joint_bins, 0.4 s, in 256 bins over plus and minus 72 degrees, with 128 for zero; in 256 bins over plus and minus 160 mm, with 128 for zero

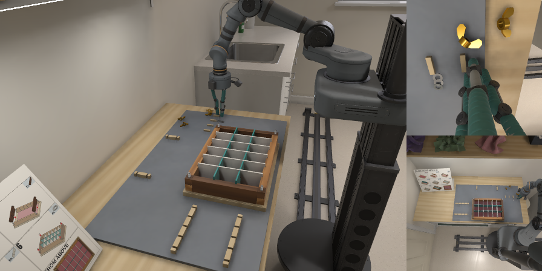R joints 48 -44 60 94 -8 30 -51, 561 -142 23, -1 0 -100, 65 -76 -1, 15. Torso joints 873. Base. Camera 205 1134 671, 29 -81 -50, -95 -31 -3

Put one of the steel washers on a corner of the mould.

128 128 121 131 127 134 126 23 128 128 128 128
